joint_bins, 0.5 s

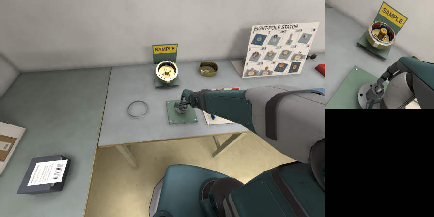R joints -24 -4 141 3 16, 427 191 861, 0 18 -98, 98 20 4, 25, tips 14 19 124, 15 74 125, 7 44 66. Torso joints 468. Base. Head 14 55. Camera 10 190 1409, 56 14 -82, 24 -97 0

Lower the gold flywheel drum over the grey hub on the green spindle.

128 121 125 138 128 71 128 129 128 128 128 128 128 128 132 128 128 128 128 128 128
